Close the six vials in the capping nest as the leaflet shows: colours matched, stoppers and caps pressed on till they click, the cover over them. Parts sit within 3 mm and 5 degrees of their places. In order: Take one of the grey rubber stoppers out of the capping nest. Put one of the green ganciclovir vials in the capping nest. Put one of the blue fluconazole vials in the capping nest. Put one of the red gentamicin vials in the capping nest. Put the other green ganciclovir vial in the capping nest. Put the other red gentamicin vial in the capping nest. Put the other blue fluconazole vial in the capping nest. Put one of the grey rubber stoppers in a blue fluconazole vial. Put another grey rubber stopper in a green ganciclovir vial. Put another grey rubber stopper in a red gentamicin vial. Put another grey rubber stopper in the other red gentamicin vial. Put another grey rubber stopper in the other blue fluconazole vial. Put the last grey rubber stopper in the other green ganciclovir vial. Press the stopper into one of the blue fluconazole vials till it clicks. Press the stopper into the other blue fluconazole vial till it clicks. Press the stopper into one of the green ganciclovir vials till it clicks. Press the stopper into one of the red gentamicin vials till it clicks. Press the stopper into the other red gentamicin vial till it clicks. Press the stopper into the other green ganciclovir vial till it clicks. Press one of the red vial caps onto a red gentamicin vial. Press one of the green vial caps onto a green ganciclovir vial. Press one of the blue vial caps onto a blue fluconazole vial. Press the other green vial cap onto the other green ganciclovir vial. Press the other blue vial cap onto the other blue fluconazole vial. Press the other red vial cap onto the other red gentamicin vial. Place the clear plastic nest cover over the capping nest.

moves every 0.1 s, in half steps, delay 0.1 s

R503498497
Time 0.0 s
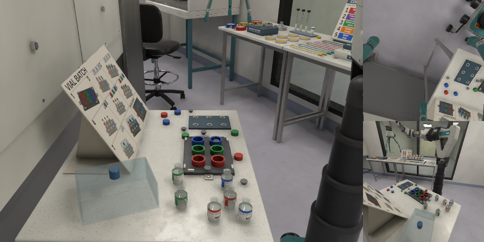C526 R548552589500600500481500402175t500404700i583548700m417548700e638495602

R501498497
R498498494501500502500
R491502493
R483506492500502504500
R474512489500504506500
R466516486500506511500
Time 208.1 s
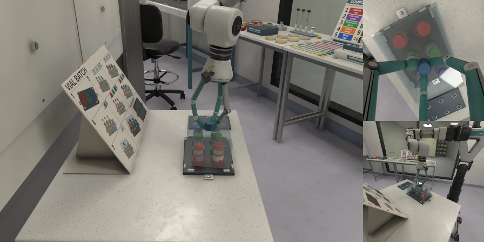C526 R521607458490599502447493584019t500485698i515509699m487508699e573508527

R492506497501500482500
R485506495499500483500
R488504497
hold
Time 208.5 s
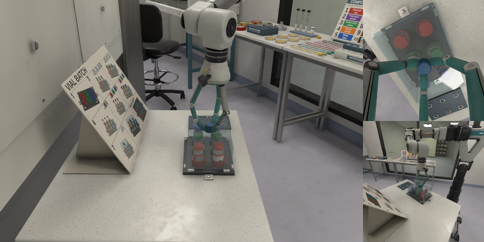C526 R520609457498600503446496584019t500485698i515509699m487509699e568508525

hold
Rt500522492m535481482
hold
hold
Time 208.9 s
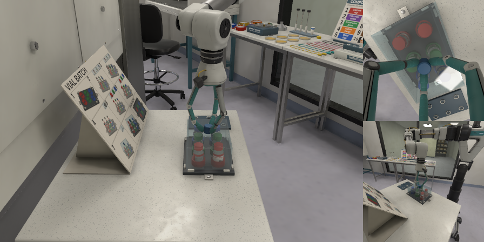C526 R520609457499600503446497584019t500485698i515509699m487508699e568509524

hold
R502482499
R502470499
R501470497
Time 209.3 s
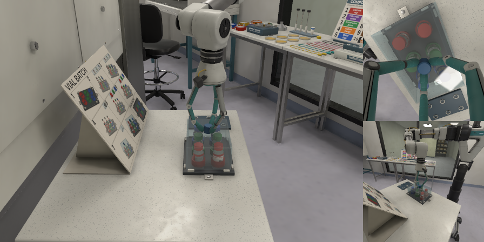C526 R520609457499600503446497584019t500485698i515509699m487509699e568509524

hold
hold
R504494498
hold
hold
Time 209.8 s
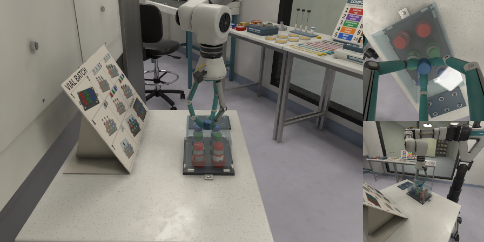C526 R519606457499600503446497584019t500485698i515509699m487509699e569508525

hold
hold
R504494500496500502500
R504492500494498502500
R505500502493498503500
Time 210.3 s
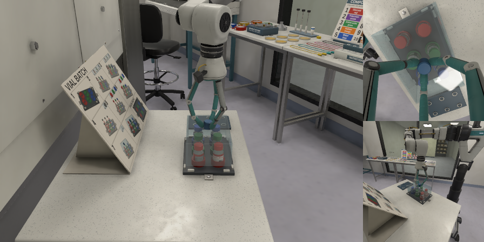C526 R520606457499600502446498584019t500485698i515509699m487509699e570508526

R505508502
R503510503
R502506506500500500500
R503504501504500500500i464482482m536482481
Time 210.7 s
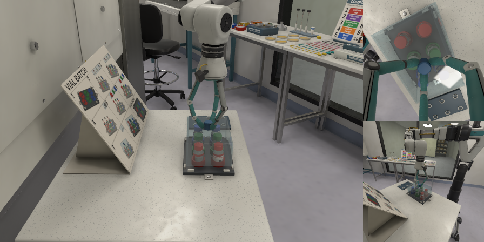C526 R520607458498600499445499584019t500485698i515509699m487509699e572508527

R505504496508500499500
R509502492
R509502492506500498500
R502504495502500490500
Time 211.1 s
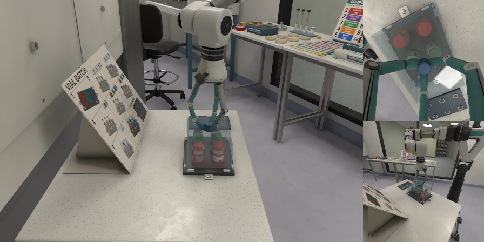C526 R520608458498600502445497584019t500485698i515509699m487509699e570508525

R493506494501500482500
R488506497e470500480
R488506497
R493504499500500496500t500521493i465483483m535481481
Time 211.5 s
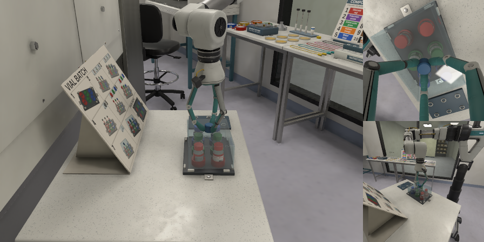C526 R520609457506600503445501584019t500485698i514508698m487509699e565508523

hold
R498504501
hold
hold
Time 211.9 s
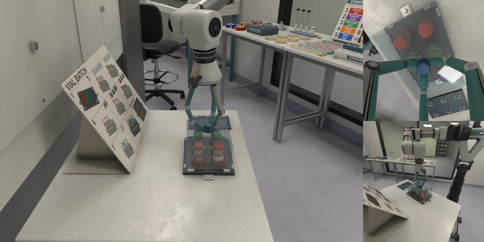C526 R519609457507600503445501584019t500484698i514508698m486508699e565508522

hold
R500488500
R500476500t500523492i466484484m537482481
R502474499
R504478498
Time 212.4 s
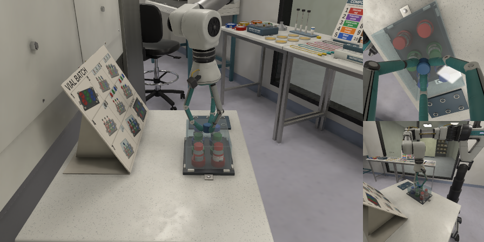C526 R519608457507600503445501584019t500484698i514508698m487508699e565508523

hold
hold
hold
hold
